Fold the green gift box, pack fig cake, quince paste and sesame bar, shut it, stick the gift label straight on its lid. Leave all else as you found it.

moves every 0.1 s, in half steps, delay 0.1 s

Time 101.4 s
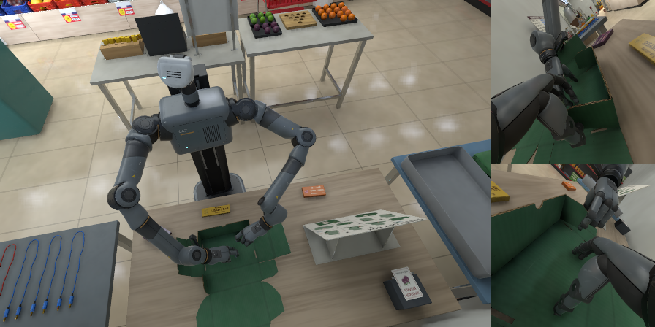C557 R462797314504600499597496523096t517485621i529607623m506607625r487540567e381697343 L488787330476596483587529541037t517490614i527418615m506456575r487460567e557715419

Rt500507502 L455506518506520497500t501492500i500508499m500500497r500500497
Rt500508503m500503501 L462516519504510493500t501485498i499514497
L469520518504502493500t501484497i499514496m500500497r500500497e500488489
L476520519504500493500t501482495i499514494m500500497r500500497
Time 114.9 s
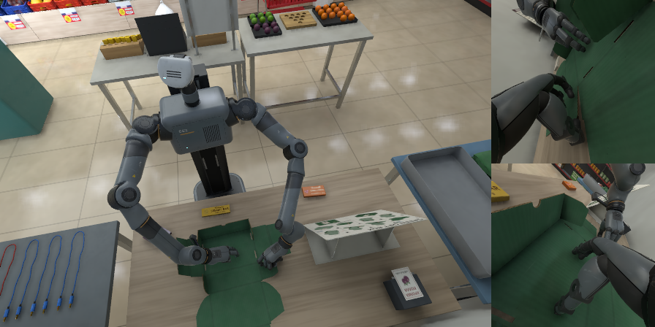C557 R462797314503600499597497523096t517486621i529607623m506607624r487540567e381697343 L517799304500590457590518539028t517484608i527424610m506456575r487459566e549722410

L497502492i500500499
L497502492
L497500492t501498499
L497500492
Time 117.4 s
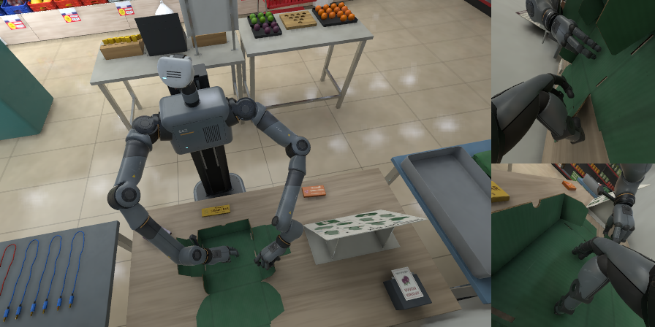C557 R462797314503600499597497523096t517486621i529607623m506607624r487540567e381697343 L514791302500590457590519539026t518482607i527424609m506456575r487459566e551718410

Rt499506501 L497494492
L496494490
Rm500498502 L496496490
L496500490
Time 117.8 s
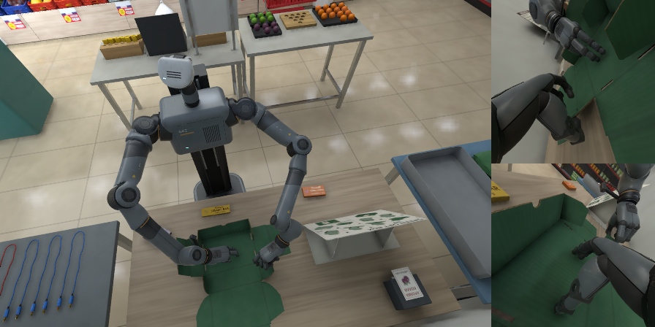C557 R462797314503600499597497523096t517486621i529607623m506607624r487540567e381697343 L512788302500590457590519539027t518483608i527424609m506456575r487459566e552716409

L500502492t499500499
hold
hold
hold
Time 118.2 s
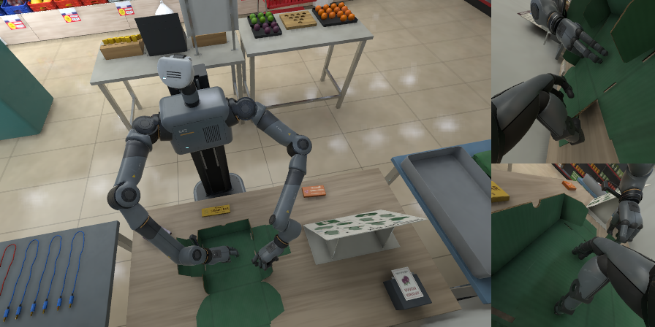C557 R462797314503600499597497523096t517486621i529607623m506607624r487540567e381697343 L511787301500590457590519539027t517483607i527424609m506456575r487459566e552715409

hold
hold
L501508493t501500500
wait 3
L526502502
L546502510t500499500
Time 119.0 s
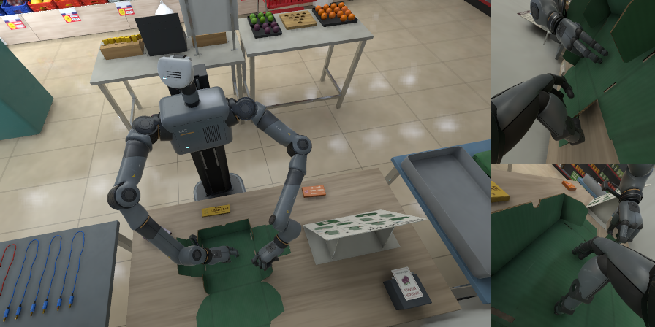C557 R462797314503600499597497523096t517486621i529607623m506607624r487540567e381697343 L511787301500590457590519539027t517484607i527424609m506456575r487459566e552715409

Rm500497502 L547522512
L533546506
L521560501
L514560497t500501500
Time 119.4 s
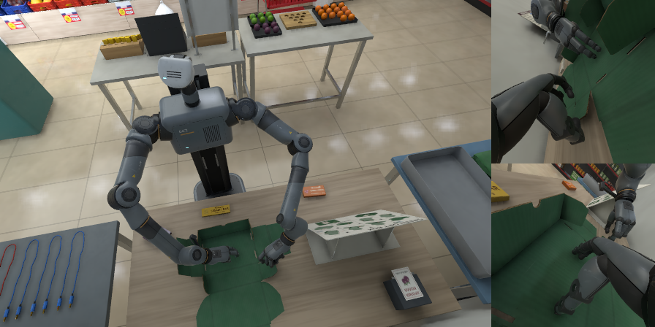C557 R462797314503600499597497523096t517486621i529607623m506607624r487540567e381697343 L519790305500590457590519539026t517483607i527424609m506456575r487459566e553717413

L510540496
hold
hold
hold
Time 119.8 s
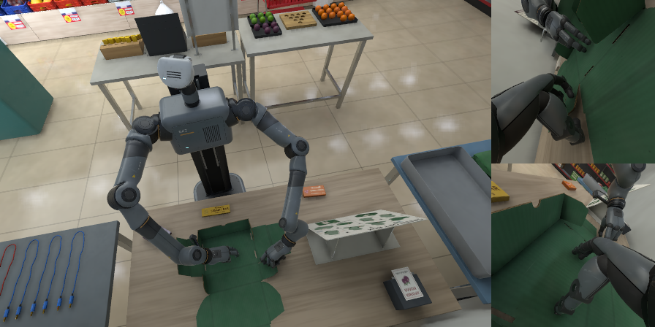C557 R462797314503600499597497523096t517486621i529607623m506607624r487540567e381697343 L521797305499590457590519539027t517484607i527424609m506456575r487459566e550722413

Rt500506501
hold
hold
hold
L500512492
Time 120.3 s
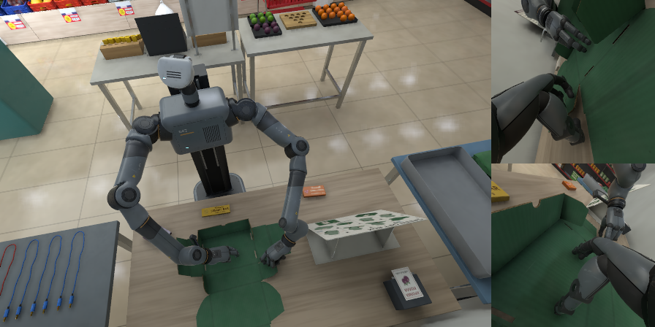C557 R462797314503600499597497523096t517486621i529607623m506607624r487540567e381697343 L520797305500590457590519539027t517484607i527424609m506456575r487459566e551722412

L498518490
hold
hold
L504508493
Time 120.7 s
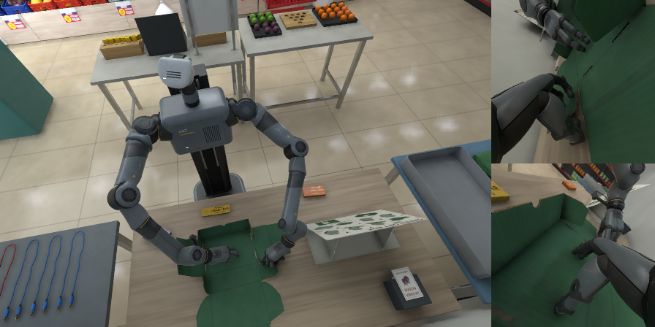C557 R462797314503600499597497523096t517486621i529607623m506607624r487540567e381697343 L520799305499590457590519539027t517484607i527424609m506456575r487459566e550723412

hold
Li500501501
L501508493
L497514492e497496492
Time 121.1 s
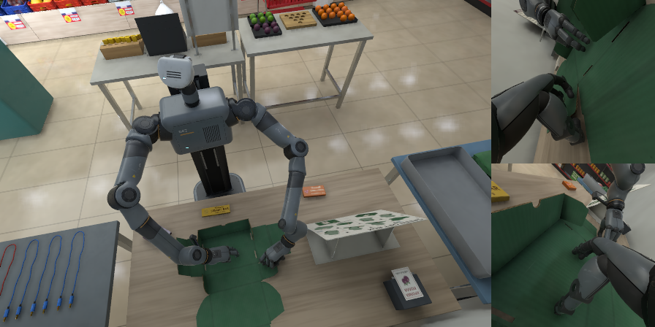C557 R462797314503600499597497523096t517486621i529607623m506607624r487540567e381697343 L520799305500590457590519539027t517484607i527424609m506456575r487459566e549723412

L493516490e496498490
L491514489
L491512489i500499500
L493512490
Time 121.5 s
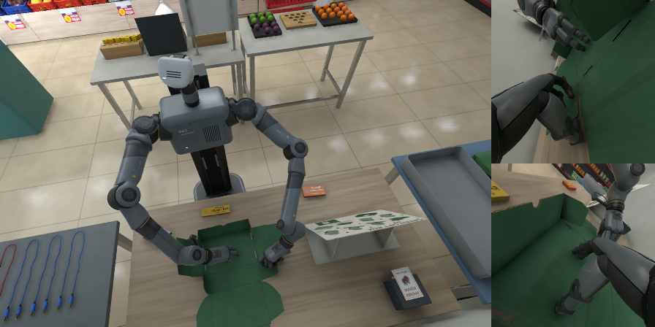C557 R462797314503600499597497523096t517486621i529607623m506607624r487540567e381697343 L518799304500590457590519539027t517484607i527425609m506456575r487459566e549722410

L494512492
Rm500497503 Lt501499501
hold
hold
hold
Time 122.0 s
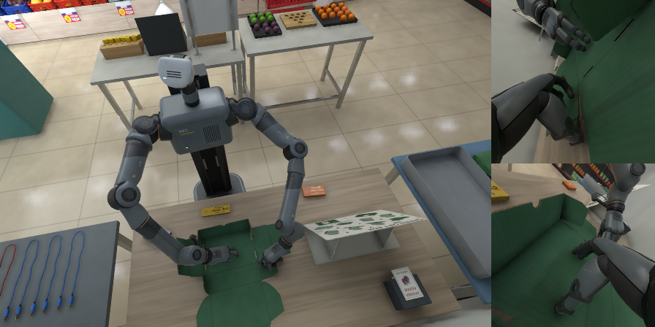C557 R462797314504600499597497523096t517486621i529607623m506607625r487540567e381697343 L517799303500590457590518539027t516484608i527424609m506456575r487459566e549722410

L497510492t502499500
L497508492
L497506492t502498500
L497504494
L497502494
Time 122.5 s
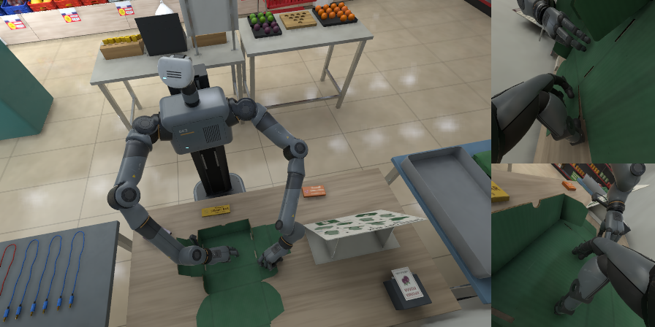C557 R462797314504600499597497523096t517486621i529607623m506607625r487540567e381697343 L517799303500590457590518539028t518484608i527424609m506456575r487459566e549722410

Rm500498501 L497502494t501498499
L497502492
L498502493t500497499
L497502494
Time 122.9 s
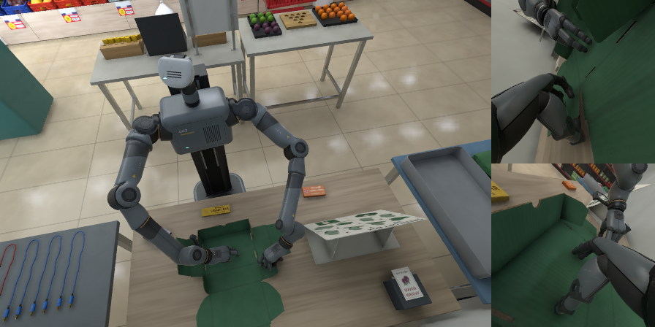C557 R463797314503600499597497523096t517486621i529607623m506607624r487540567e381697343 L517798303500590457590519539027t518484608i527424609m506456575r487459566e549722410

L497502494
L497500494
L498500493
hold
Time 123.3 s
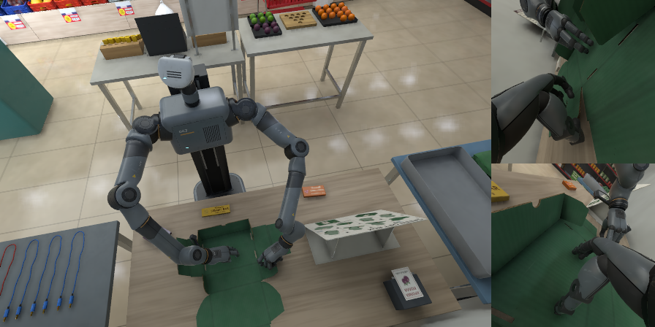C557 R463797314503600499597497523096t517486621i529607623m506607624r487540567e381697343 L517796303500590457590519539027t517483607i527424609m506456575r487459566e550721410

Rm500498503 L498506493
hold
hold
hold
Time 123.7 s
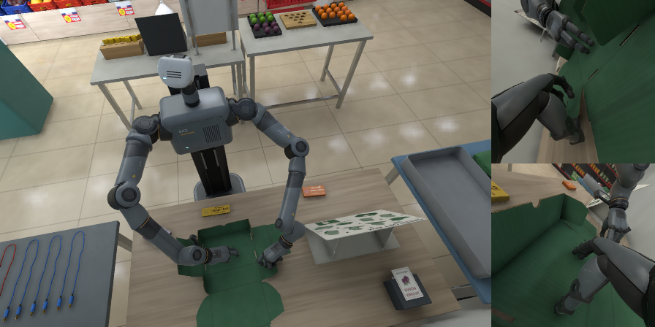C557 R462797314503600499597497523096t517486621i529607623m506607625r487540567e381697343 L517796303500590457590519539027t517483607i527424609m506456575r487459566e550721410

hold
L494504492
L491500492
L490496490t501498500
L490494490
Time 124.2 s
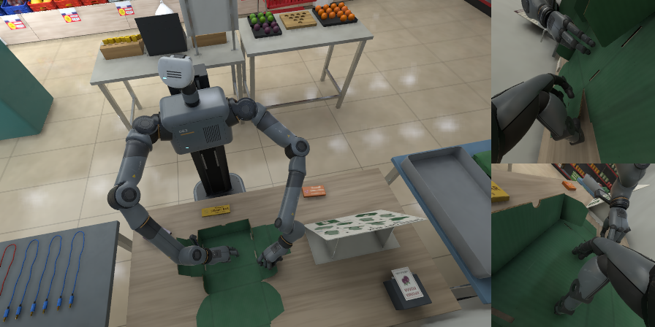C557 R462797314504600499597497523096t517486621i529607623m506607625r487540567e381697343 L517795303500590457590518539027t517483607i527424609m506456575r487459566e550720410

L490494490
Rm500498502 L490494490
L488494489t502498500
L490496488
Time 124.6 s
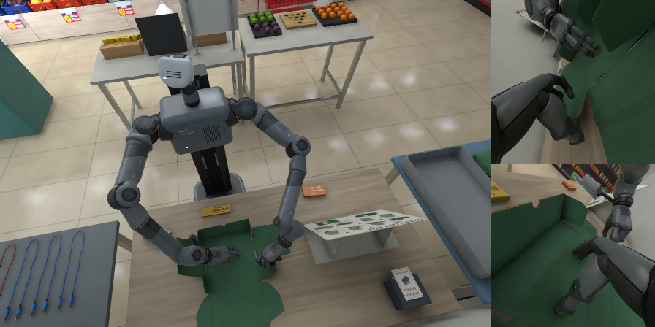C557 R462797314504600499597497523096t517486621i529607623m506607625r487540567e381697343 L515792303500590457590518539027t517483608i527424609m506456575r487459566e551718410

L491498489
L488498489
L488496489
L488496489t500498500
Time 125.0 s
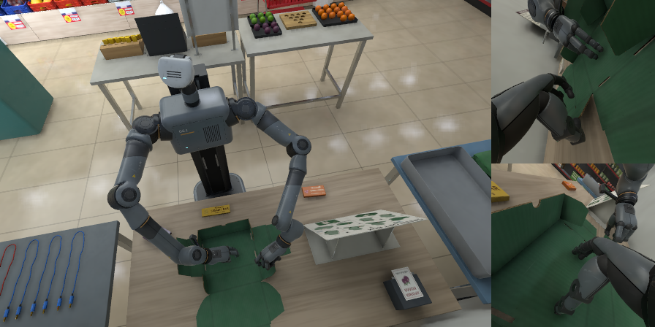C557 R462797314504600499597497523096t517486621i529607623m506607625r487540567e381697343 L514789302500590457590518539027t518484608i527424609m506456575r487459566e551717410

L488498489
L488500489
L493504490t500498500
hold
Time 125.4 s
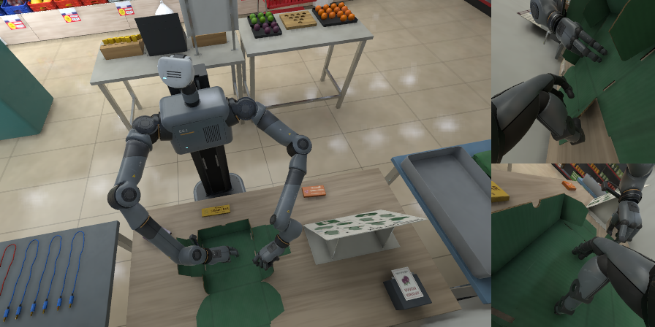C557 R462797314504600499597497523096t517486621i529607623m506607625r487540567e381697343 L512787301500590457590518539027t518483607i527424609m506456575r487459566e552716409

Rm500499501 L500510492t500498500
hold
hold
hold
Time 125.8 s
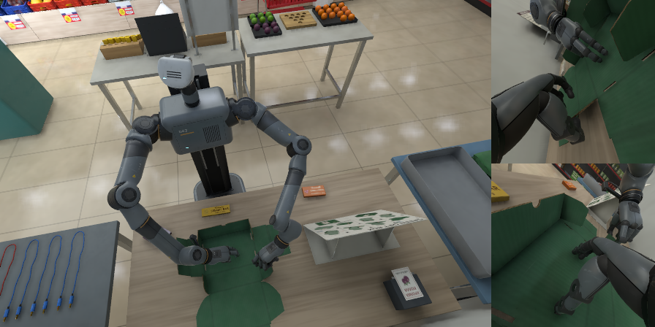C557 R462797314503600499597497523096t517486621i529607623m506607624r487540567e381697343 L512787301500590457590519539026t518483607i527424609m506456575r487459566e552716409

Rm500498502 L524500504
L544504512t500499500e515492519
L548544510
L538584506t500501500
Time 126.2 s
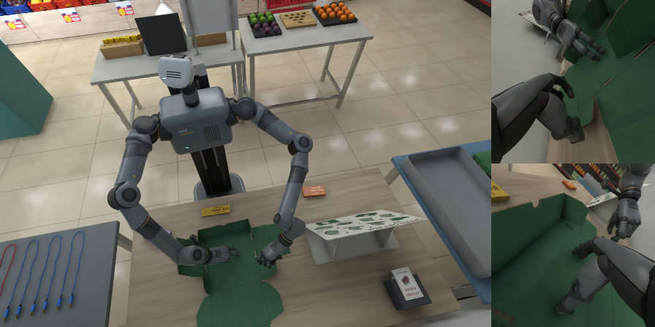C557 R462797313503600499597497523096t517487621i529607623m506608624r487540567e381697343 L517787303500590457590519539025t518482607i527424609m506456575r487459566e553715411

L520570502
L508528497
Rm500498503 Lt500501500
hold
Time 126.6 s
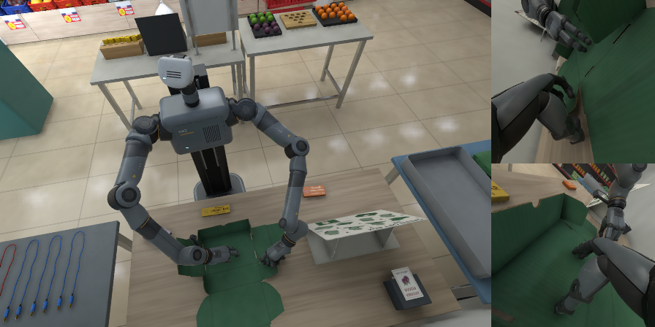C557 R462797313503600499597497523096t517487621i529607623m506607624r487540567e381697343 L520797305499590457590519539026t518483607i527424609m506456575r487459566e550721412

hold
hold
hold
L501512490
L498518490
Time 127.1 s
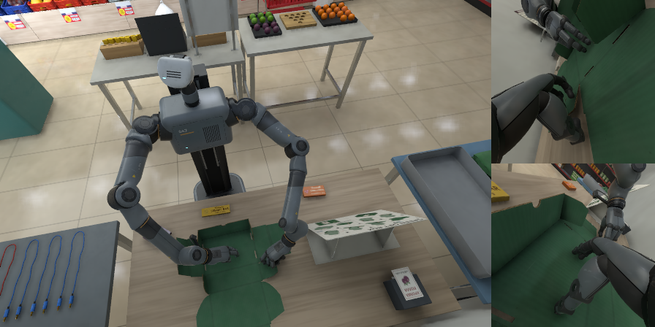C557 R462797313503600499597497523096t517487621i529607623m506607625r487540567e381697343 L520797305500590457590519539026t518483607i527424609m506456575r487459566e550721412

hold
hold
hold
L504508493
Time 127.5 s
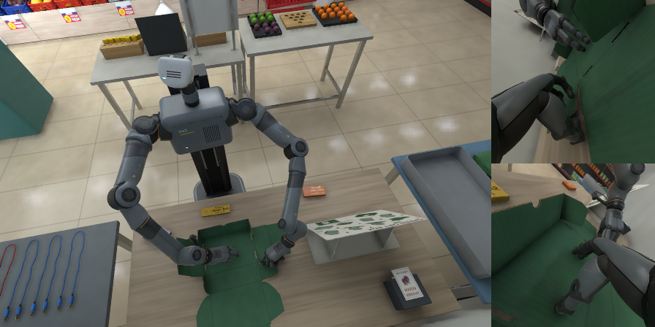C557 R462797313503600499597497523096t517487621i529607623m506607625r487540567e381697343 L520799305499590457590519539026t518483607i527424609m506456575r487459566e550722412

hold
Li500500499
hold
hold
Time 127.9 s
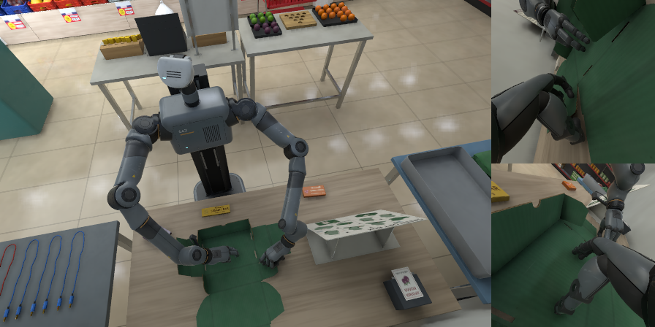C557 R462797313503600499597497523096t517487621i529607623m506607625r487540567e381697343 L520799305500590457590519539027t518483607i527424609m506456575r487459566e549722411

hold
Rm500498502 Li500500501
hold
hold
hold
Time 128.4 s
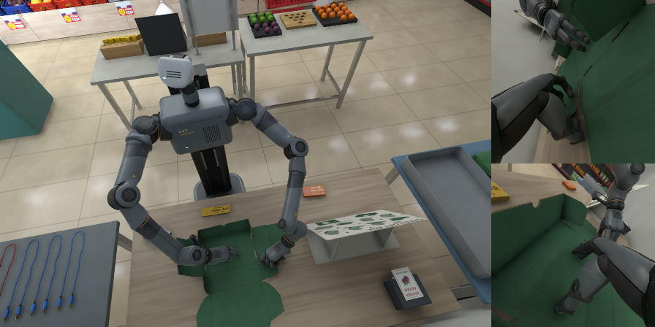C557 R462797313503600499597497523096t517487621i529607623m506607625r487540567e381697343 L520799305500590457590519539027t518483607i527424609m506456575r487459566e549722411

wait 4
Rm500498501
hold
hold
hold
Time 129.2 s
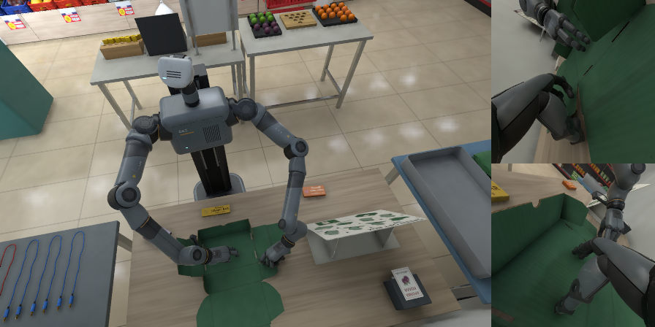C557 R462797313503600499597497523096t517487621i529607623m506607624r487540567e381697343 L520799305500590457590519539027t518483607i527424609m506456575r487459566e550722411

hold
hold
Li500501500
Rm500497503
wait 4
Li500500499
hold
hold
